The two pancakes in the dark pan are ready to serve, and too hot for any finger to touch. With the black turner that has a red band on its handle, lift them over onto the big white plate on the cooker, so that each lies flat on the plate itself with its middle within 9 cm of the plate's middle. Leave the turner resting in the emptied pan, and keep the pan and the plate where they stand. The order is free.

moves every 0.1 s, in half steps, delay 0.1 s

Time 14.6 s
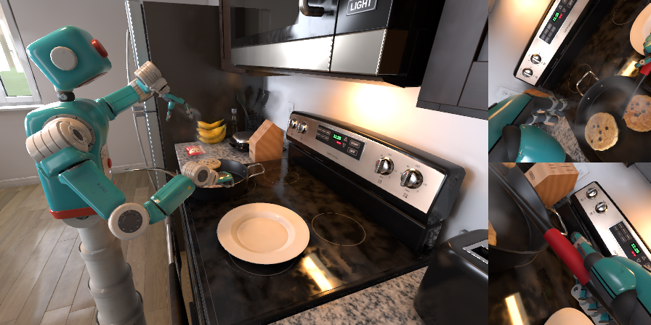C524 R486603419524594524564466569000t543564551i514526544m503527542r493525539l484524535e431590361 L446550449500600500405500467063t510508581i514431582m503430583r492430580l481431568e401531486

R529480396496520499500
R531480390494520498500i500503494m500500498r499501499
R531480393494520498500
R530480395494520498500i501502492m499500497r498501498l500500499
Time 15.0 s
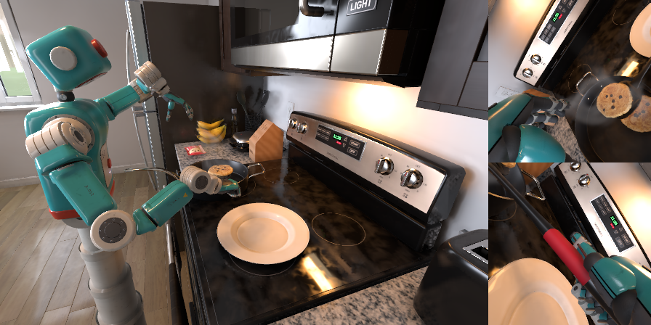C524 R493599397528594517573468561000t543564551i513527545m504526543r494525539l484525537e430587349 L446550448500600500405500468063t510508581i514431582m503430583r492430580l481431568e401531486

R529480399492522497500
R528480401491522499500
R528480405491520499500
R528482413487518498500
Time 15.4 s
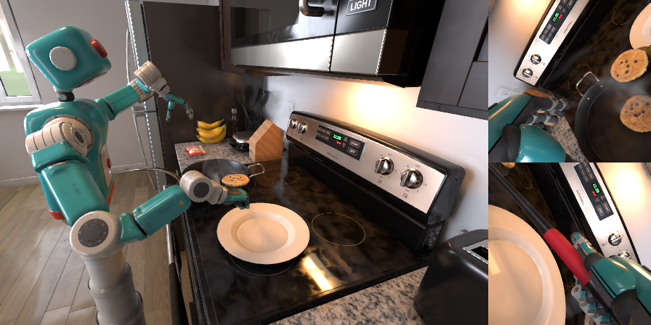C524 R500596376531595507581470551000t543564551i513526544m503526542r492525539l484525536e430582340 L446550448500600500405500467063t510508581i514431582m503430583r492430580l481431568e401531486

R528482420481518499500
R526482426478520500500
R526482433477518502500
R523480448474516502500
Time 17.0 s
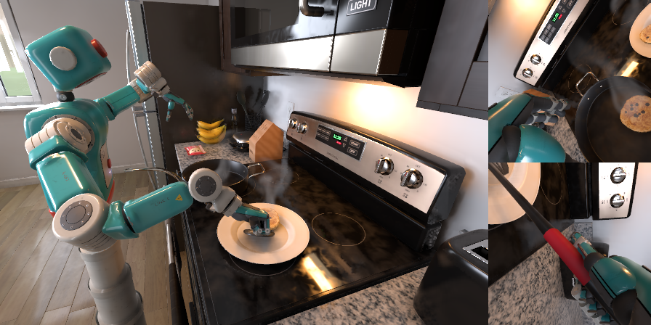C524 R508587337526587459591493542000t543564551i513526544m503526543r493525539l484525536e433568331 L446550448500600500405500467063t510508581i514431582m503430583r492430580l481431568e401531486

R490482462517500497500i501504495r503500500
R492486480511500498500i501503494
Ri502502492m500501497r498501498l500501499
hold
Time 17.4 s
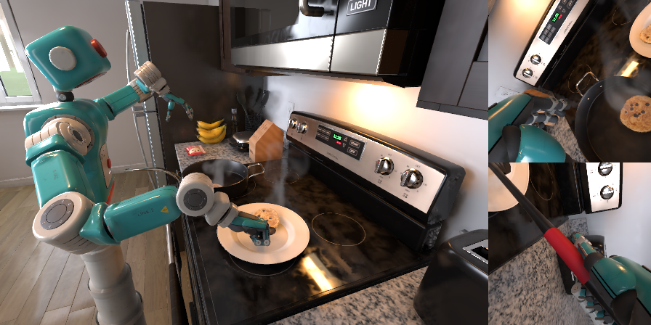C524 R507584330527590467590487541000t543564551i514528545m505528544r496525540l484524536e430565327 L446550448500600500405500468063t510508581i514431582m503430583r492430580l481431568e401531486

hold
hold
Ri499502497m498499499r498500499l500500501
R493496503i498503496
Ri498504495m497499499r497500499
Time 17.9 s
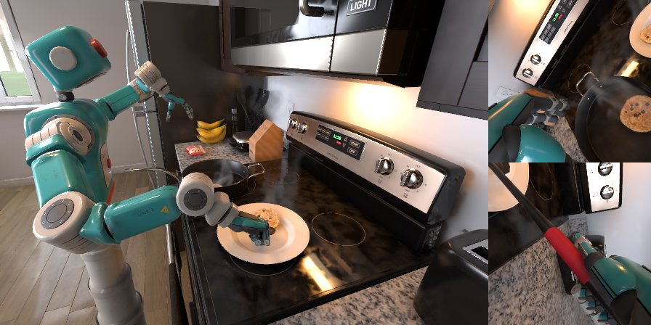C524 R507584330527590467591488541000t543564551i514527544m504527543r494525539l484525536e430565327 L446550448500600500405500467063t510508581i514431582m503430583r492430580l481431568e401531486

Rm498499498r498500498
Ri500503493m500500497r500500498
Ri502502493m502501497r502501498l500500499
hold
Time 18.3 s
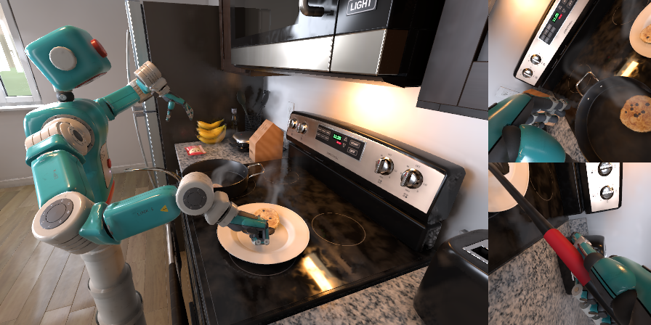C524 R507584330527590467591488541000t543564551i512527544m502526542r491525539l484525537e430565327 L446550448500600500405500467063t510508581i514431582m503430583r492430580l481431568e401531486

R493494517501496498500
R487486544503490499500i501502497m501502501r501500501
R482476573503484499500i501503496m501503501
R479470595504480501500m501503501r501501501
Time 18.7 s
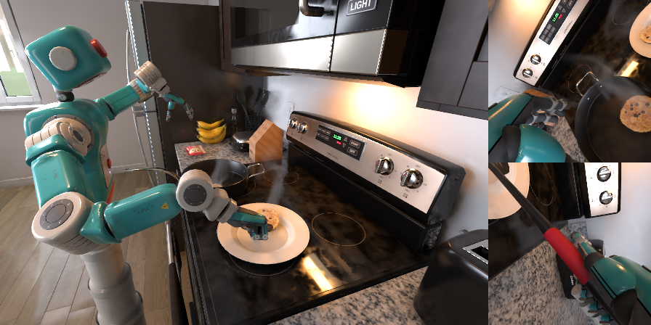C524 R506583334529590468589487543000t544564551i513527544m503526542r493525539l484524536e429565327 L446550448500600500405500467063t510508581i514431582m503430583r492430580l481431568e401531486

R479468606503478502500i501503494m501503500
R479466609502476501500m500502499r500501499
R479468609497478501500i500502492m500501497r499501498
R478470608491480499500
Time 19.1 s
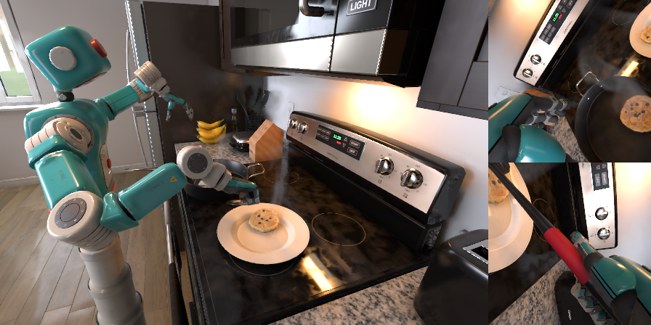C524 R503577355532591474582487556000t544564551i514527544m504528544r494525540l484524536e433566331 L446550448500600500405500467063t510508581i514431582m503430583r492430580l481431568e401531486

R478470608487482498500
R478472608485482497500
R477472610483482496500i500503497m499498499r500499499
R474474610483482496500i501504497m498498498
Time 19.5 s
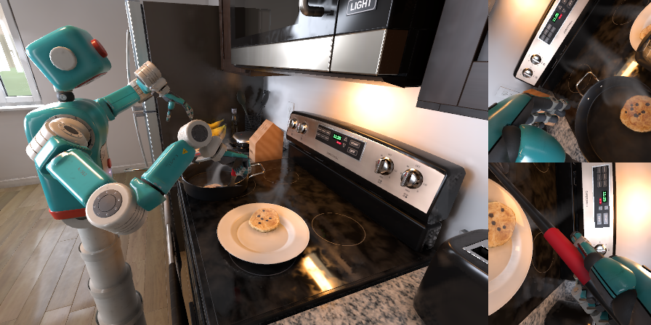C524 R499571377537588471573492568000t544564551i513526544m504528543r493525539l484524536e442567341 L446550448500600500405500467063t510508581i514431582m503430583r492430580l481431568e401531486

R472476609482484495500m498497498r501498499
R471480604480486494500i501503495m499498497r501499498
R471488594474490492500i501503494m500500497r501500498
R471498579471496490500i500502493m502502498r501501498
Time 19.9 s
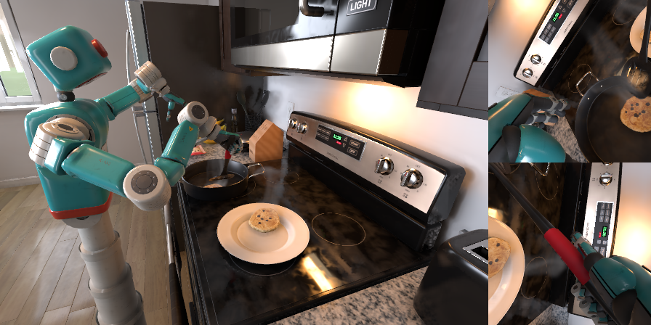C524 R495567400544582464564499576000t543564551i514527545m502525542r494524539l484524536e450565358 L446550448500600500405500467063t510508581i514431582m503430583r492430580l481431568e401531486

R475510558473498489500
R484522535483500493500
R491534513494500498500i500502497m500503501r498502501
R497540498503500502500i501503495m500504501r497503501
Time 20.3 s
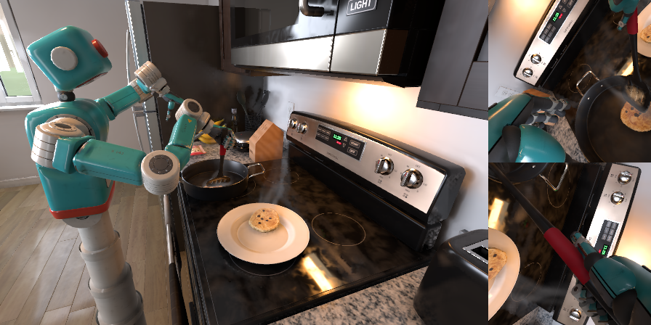C524 R490568413550571450563509577000t544564551i513527544m504525542r495524538l484524536e451564370 L446550449500600500405500467063t510508581i514431582m503430583r492430580l481431568e401531486

R500546490515500506500m500504501r497503501
R500552486525500510500i501503494m500504500r498503500
R498550492527500511500i501502493m500502498r500501498
R494540506522500507500i500502492m500500496r503499497
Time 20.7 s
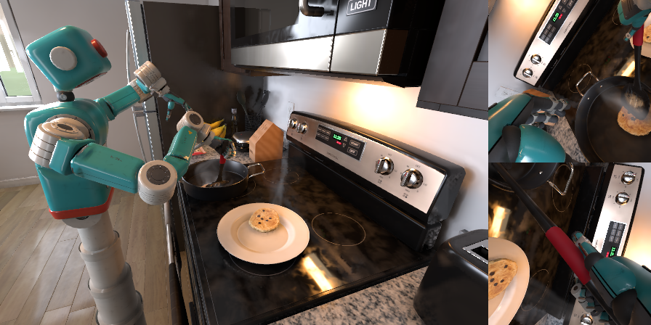C524 R490577412547578458563505577000t543564550i514527544m504528544r491527540l484524536e449569366 L446550448500600500405500468063t510508581i514431582m503430583r492430580l481431568e401531486

R489530519515500506500
R484520530509500504500
R482514534506500502500i500503498m500498499r501498500
R483512529503500499500i501504497m500497499
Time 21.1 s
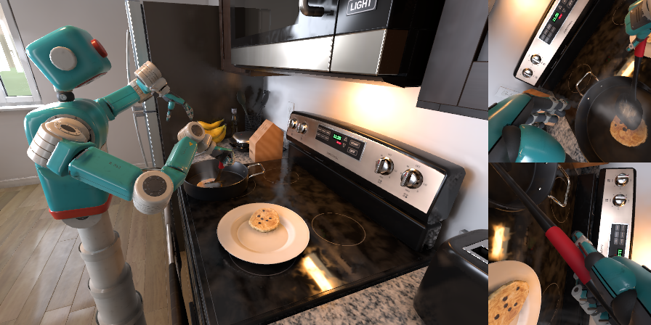C524 R489584416542585469563497578000t544564550i513526543m504527542r494526539l484524536e447574366 L446550448500600500405500467063t510508581i514431582m503430583r492430580l481431568e401531486

R488508518503500499500i501505497r500498499
R493502507i501504496m500498498r499499498l500501499
R497500501i500503494m500500498r498500498
Ri500502493m500502498r498502498
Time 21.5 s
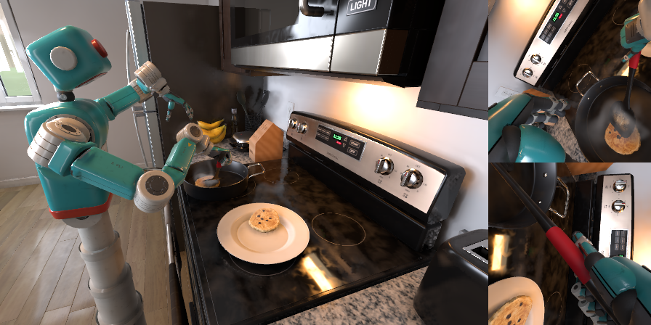C524 R486586420542586471563495578000t543565550i514528545m504525542r494524539l484524536e446575369 L446550449500600500405500467063t510508581i514431582m503430583r492430580l481431568e401531486

hold
hold
R513480495494492498500i500501498m500502500r502501500l500499500
R531462490491484496500i501502496m500502501r503501501
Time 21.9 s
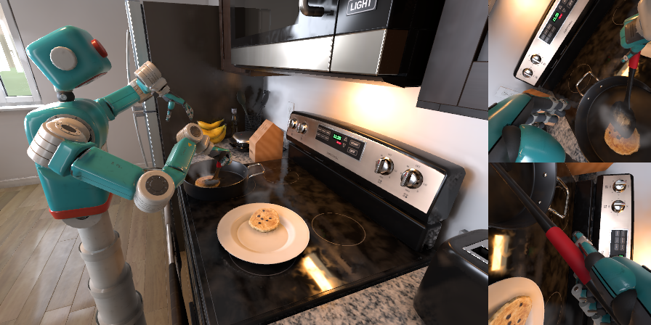C524 R487586420542586471563495577000t543565550i513527544m503526542r492525538l484525536e446575369 L446550448500600500405500467063t510508581i514431582m503430583r492430580l481431568e401531486

R546456485487478494500i501503495m500503501r504501501
R552462484486476493500i501502493m500503500r503502500
R542482487488478492500m501503498r501501499
R526504491493486496500i501502492m501502497r499501498l501501500
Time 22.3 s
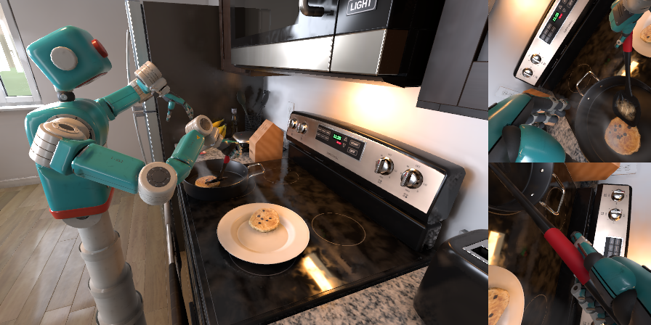C524 R496578418549582471551500586000t543564551i514527544m503528544r496525540l484524536e449569368 L446550449500600500405500467063t510508581i514431582m503430583r492430580l481431568e401531486

R511526495500492500500
R499538497505498503500
R495550497514500507500i500502498m499498499r498499499l499500500
R496558495524500514500i499504497m498497498r497499498
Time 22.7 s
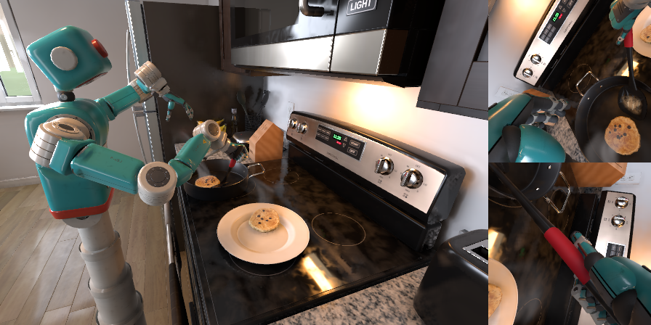C524 R500583417551581473545501589000t544564551i514526544m504528543r495525539l485525536e449570367 L446550449500600500405500467063t510508581i514431582m503430583r492430580l481431568e401531486

R494562498528500516500m498496498r495499498l498499499
R488558507526500515500i499504495m498498497r496500497
R481554514522500515500i500503494m500500497r498501497l499500498
R475550522520500513500i501502493m501502498r502501498l500501498
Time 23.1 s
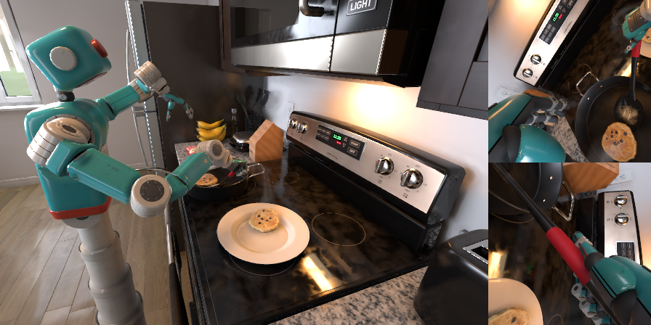C524 R499595418542590489546489588000t543565550i513528545m502524542r491524539l483524536e445576364 L446550448500600500405500467063t510508581i514431582m503430583r492430580l481431568e401531486

R474544528519500511500
R473540530516500508500
R472536531513500509500
R472532534512500508500
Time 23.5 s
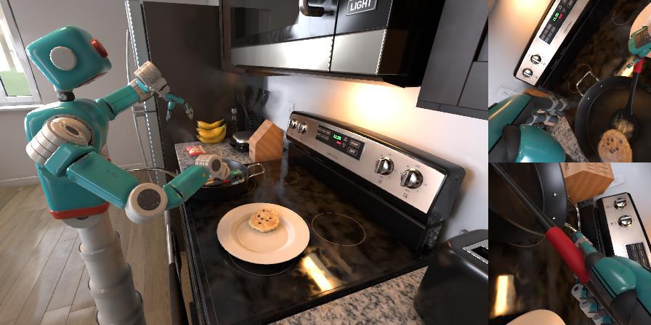C524 R494605423534594503547481586000t543564550i513527544m503525541r492524538l483524535e441582365 L446550448500600500405500467063t510508581i514431582m503430583r492430580l481431568e401531486

R471524539509500504500
R471514539505500503500
R477502528505498503500
R485494514508500506500
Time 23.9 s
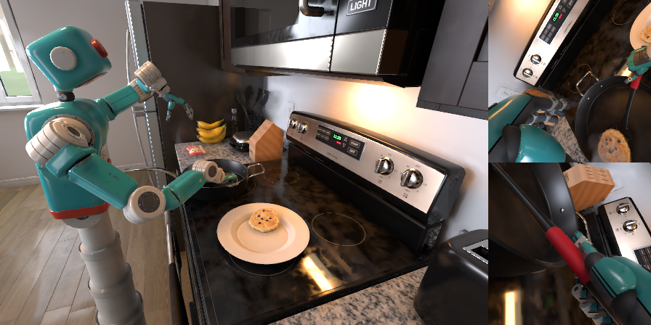C524 R488610431529595510548476584000t543564550i513527544m503525541r492524538l483524535e438585370 L446550448500600500405500467063t510508581i514431582m503430583r492430580l481431568e401531486

R496488502513500506500
R503482492516500508500
R513478480518500510500
R521474473517500511500
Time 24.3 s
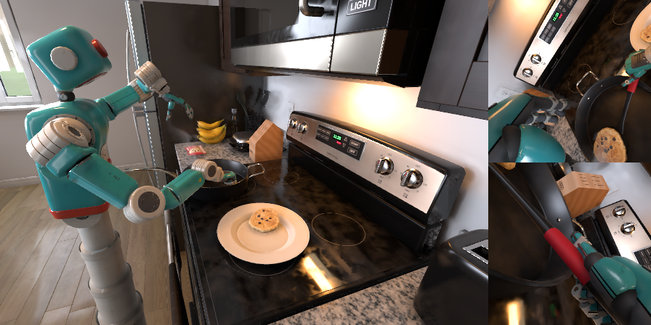C524 R487609433524595518549472582000t544564551i513527544m503525541r492524538l483525535e438585370 L446550449500600500405500467063t510508581i514431582m503430583r492430580l481431568e401531486

R525474471513500509500
R521478473510500507500
R511486483508500503500
hold
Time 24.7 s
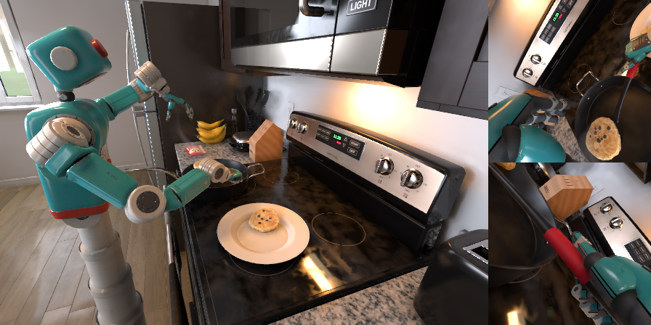C524 R492604428518595527551468579000t544564551i513527544m503525541r492524538l483525535e440582366 L446550449500600500405500467063t510508581i514431582m503430583r492430580l481431568e401531486

R497498498502500501500
hold
hold
R498494467500506500500
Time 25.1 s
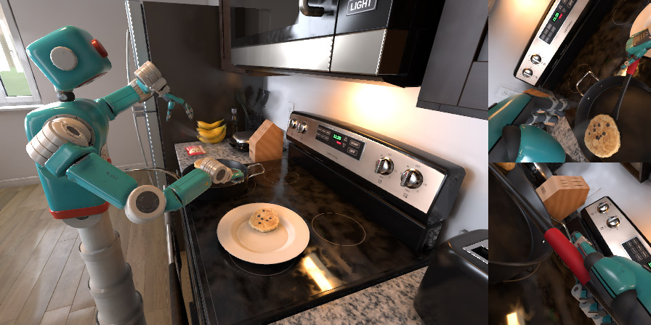C524 R493604428518594528552467579000t544564551i513527544m503525541r492524538l483525535e441582365 L446550449500600500405500467063t510508581i514431582m503430583r492430580l481431568e401531486

R499490434498514499500
R498486407497520498500
R497484394495524497500
R496482388495524497500
